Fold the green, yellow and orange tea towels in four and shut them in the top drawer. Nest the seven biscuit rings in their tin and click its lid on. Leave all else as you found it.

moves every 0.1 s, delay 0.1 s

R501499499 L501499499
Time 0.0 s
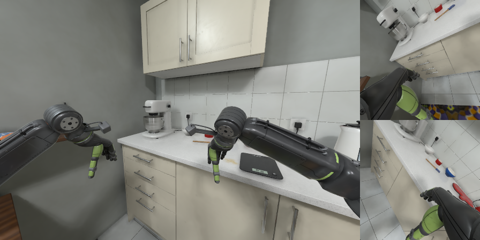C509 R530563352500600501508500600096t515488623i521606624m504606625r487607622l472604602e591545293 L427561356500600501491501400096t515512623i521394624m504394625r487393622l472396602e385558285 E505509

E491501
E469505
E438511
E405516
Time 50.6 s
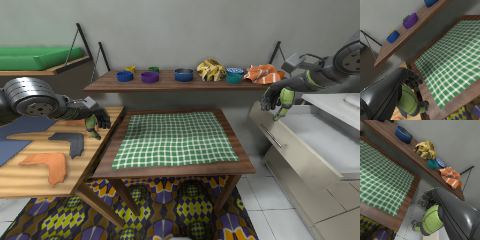C538 R575556333500600500500500600045t515517624i521577625m504577625r488577622l473579610e626547266 L425579334500600501499501400046t515484624i521423626m504424625r488423622l472420609e371536253 E500538

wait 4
R500503499e500504500 L500503499e500504500
R500511499e500512500 L500511499e500512500
R500519499e500519500 L500520499e500519500
R500524499e501523499 L500524499e500522500
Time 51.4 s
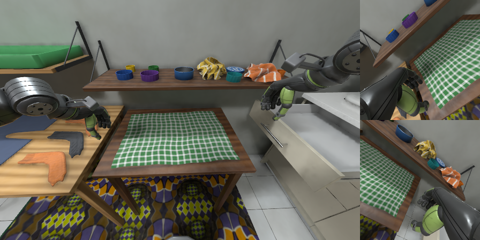C538 R575557333500600500500500600045t515517624i521577625m504577625r488577622l473579610e626547266 L425579334500600501499501400046t515484624i521423626m504424625r488423622l472420609e371536253 E500538

R500524499e501523499 L500523499e500522500
R500521499e500521499 L500520499e500521500
R500519499e500520500 L500519499e500521500
R500515499e499519501 L500516500e500520500
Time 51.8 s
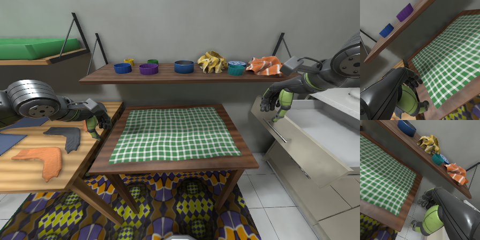C538 R575558333500600500500500600045t515517624i521577625m504577625r488577622l473579610e626548266 L425580334500600501499501400046t515484624i521423626m504424625r488423622l472420609e371536253 E500538

R500508500e499513502 L500509500e501514500
hold
L500498499
hold
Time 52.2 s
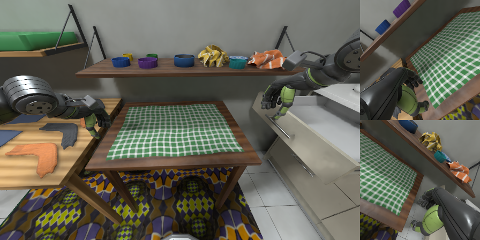C538 R575555333500600500500500600045t515517624i521577625m504577625r488577622l473579610e626547266 L425578334500600501499501400046t515484624i521423626m504424625r488423622l472420609e371535253 E500538

hold
R500500499
hold
L498499499
L495499499500499500500
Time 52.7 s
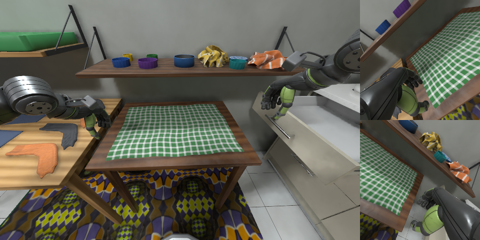C538 R575556333500600500500500600045t515517624i521577625m504577625r488577622l473579610e626547266 L425578334500600501499501400046t515484624i521423626m504424625r488423622l472420609e371536253 E500538

L491499499500497501500
L488499499501496501500e498499493
L486499498501496501500e497499490
L484499497501496501500e497501489
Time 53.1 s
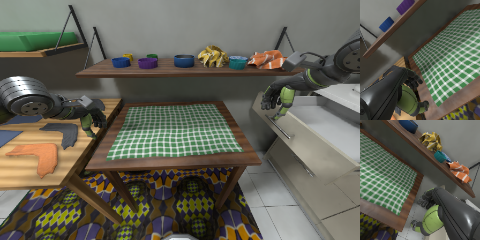C538 R575556333500600500500500600045t515517624i521577625m504577625r488577622l473579610e626547266 L420579333500600501503501400046t515484624i521423626m504424625r488423622l472420609e371536252 E500538

L481500496500495501500e496503488
L479500496500494500500e496504487
L478501496501494500500e496506486
L478503495501494500500e496507486
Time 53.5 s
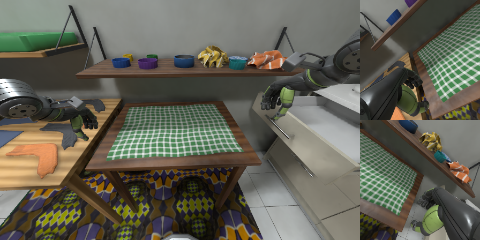C538 R575556333500600500500500600045t515517624i521577625m504577625r488577622l473579610e626547266 L413579332499600502510502401046t515484624i521423626m504424625r488423622l472420609e369538247 E500538

L479504494500493499500e496509487
L480505494500493499500e496511487
L481507494500494499500e497512489
L484508495500495498500e496515489
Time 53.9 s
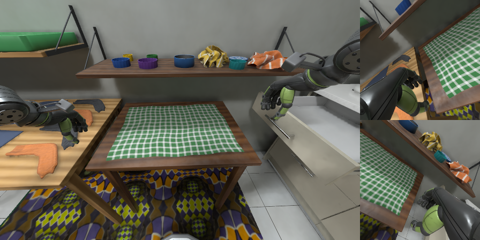C538 R575556333500600500500500600045t515517624i521577625m504577625r488577622l473579610e626547266 L403581330501600503521502402046t515484624i521423626m504424625r488423622l472420609e367542241 E500538

L486509496500495498500e497515492
L490511496500496498500e498516494
L494512497499497497500e498517496
L497513499499498497500e498517499
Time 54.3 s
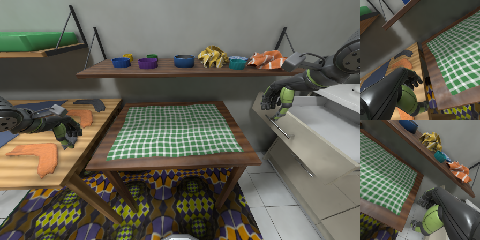C538 R575556333500600500500500600045t515517624i521577625m504577625r488577622l473579610e626547266 L398586328504600503527501404046t515484624i521423626m504424625r488423622l472420609e366549237 E500538

L500513501499499497500e499517502
L505512503500500497500e500519504
Re499500500 L508512504499501498500e500517508
L511510506499502499500e500514511
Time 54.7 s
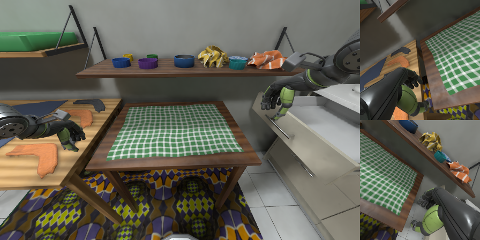C538 R575556333500600500500500600045t515517624i521577625m504577625r488577622l473579610e626547266 L399592329509600502528499404046t515484624i521423626m504424625r488423622l472420609e366557238 E500538

L514509508500503499500e501513513
L516509508500504499500e502512514
L515506507500504500500e503510515
L516504508500504501500e503507516
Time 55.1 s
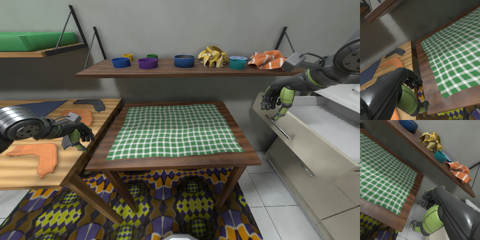C538 R575556333500600500500500600045t515517624i521577625m504577625r488577622l473579610e626547266 L405596332510599500523498403046t515484624i521423626m504424625r488423622l472420609e366562243 E500538

L517503508500505502500e503504516
L516501508500505502500e504502517
L515500507500504502500e504500516
L513500506500504502500e503499513
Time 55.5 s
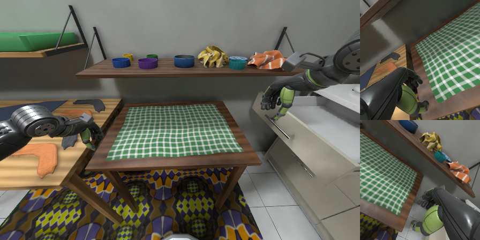C538 R575556333500600500500500600045t515517624i521577625m504577625r488577622l473579610e626547266 L412597336507600499516498401046t515484624i521423626m504424625r488423622l472420609e368565250 E500538

L512499505500504503500e502498511
L511498505501503503500e502498510
L509498504501503503500e503497510
L507498503500503502500e503497509
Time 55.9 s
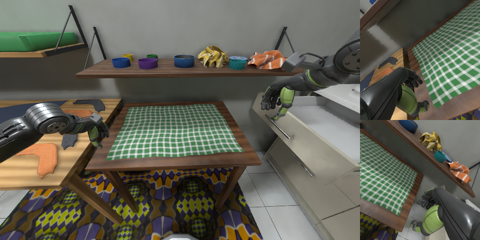C538 R575556333500600500500500600045t515517624i521577625m504577625r488577622l473579610e626547266 L417597338503600500511500401046t515484624i521423626m504424625r488423622l472420609e369564255 E500538

L505498503500502502500e502497507
L504498502e502498506
L503499501500501501500e500499502
hold
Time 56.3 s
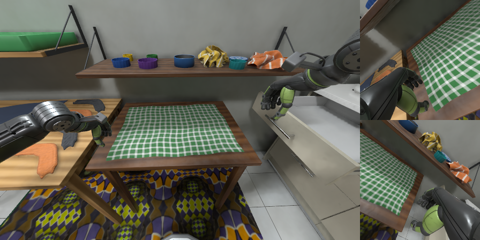C538 R575556333500600500500500600045t515517624i521577625m504577625r488577622l473579610e626547266 L419596340500600500509500400046t515484624i521423626m504424625r488423622l472420609e370563258 E500538

hold
L500499499
hold
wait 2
R500507503t500497500i500502500m500502500r500502500l500502500 L500500499t500502500i500498500m500497500r500498500l500498500
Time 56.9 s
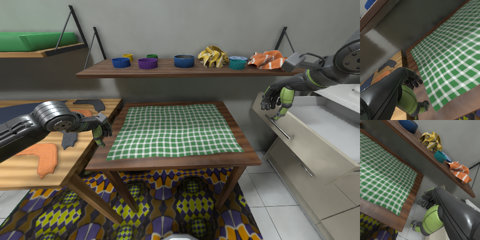C538 R575556333500600500500500600045t515517624i521577625m504577625r488577622l473579610e626547266 L419597340500600500508500400046t515484624i521423626m504424625r488423622l472420609e370563259 E500538

R499516506500499500500 L500501499
R498525510500498500500i500502500m500502500r500502500 L500502499r500498500
R497532514500498500500 L500503500
R497537516500498500500 L500504500501500500500
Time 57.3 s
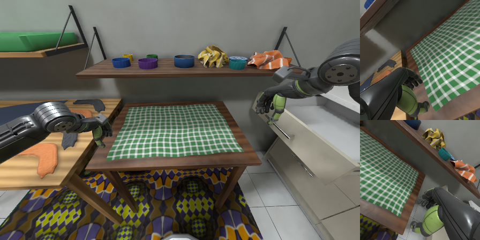C538 R574565337500600500498500600049t515515624i521579625m504579625r488579622l472581610e626550266 L419597340500600500508500400050t515485624i521421626m503421625r488421622l472419609e370563258 E500538

R496540517500498500500 L500504499
R496540517501498500500 L500504499
R496541517501498500500 L500504500
R497541517501498500500 L500504500
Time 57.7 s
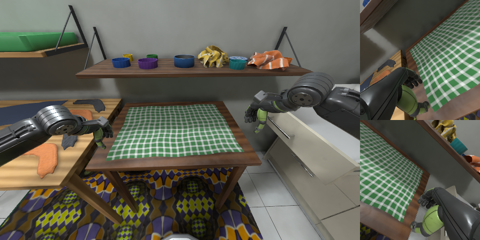C538 R573582344500600500495500600050t515514624i521579625m504579625r488580622l472581610e626555267 L419600340500600500508500400050t515485624i521421626m503421625r488420622l472419609e370563258 E500538

R497541517500498500500e497510506 L501506499
R497541513500498500500 L501512499
R498542509 L500520499
R499540503501499500500 L499526499
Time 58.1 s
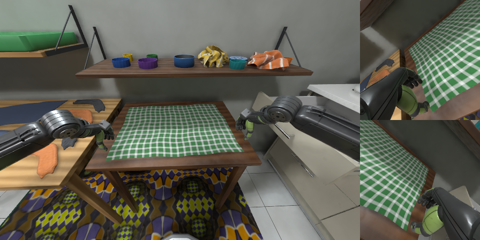C538 R571600351500600499492501600050t515514624i521579625m504579625r488580622l472581610e625560270 L419604340500600500508500400050t515485624i521421626m503421625r488420622l472419609e370564257 E500538

R500535500 L500528499
R500528499 L500524498
R500521499 L500518499
R500511499 L500509499
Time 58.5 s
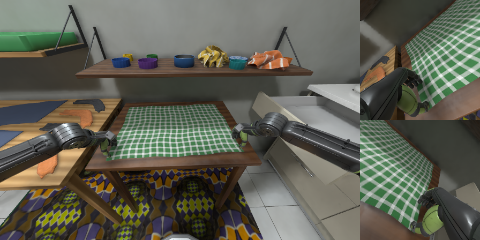C538 R571615352500600500492500600050t515514624i521579625m504579625r488580622l472581610e624566269 L419615340500600500508500400050t515485624i521421626m503421625r488420622l472419609e370567256 E500538

hold
hold
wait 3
L500498500
hold
